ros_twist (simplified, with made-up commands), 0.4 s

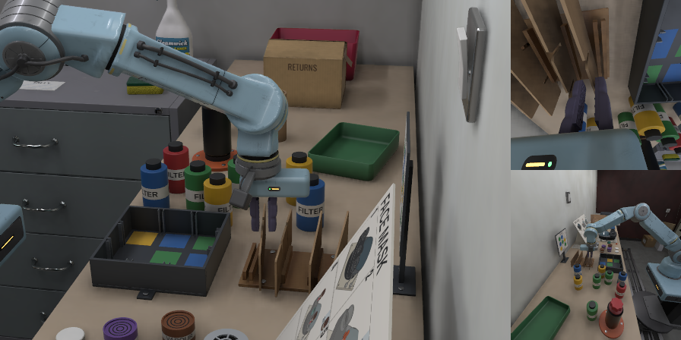R 684 25 78, 1 0 -100, -99 -11 -1, 14. Camera 864 -1003 643, -16 90 -41, 99 17 -1

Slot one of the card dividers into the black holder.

twist: {linear: {x: 0.006, y: 0.000, z: -0.028}, angular: {x: 0.00, y: 0.00, z: 0.00}}
gripper: {position: 0.014}
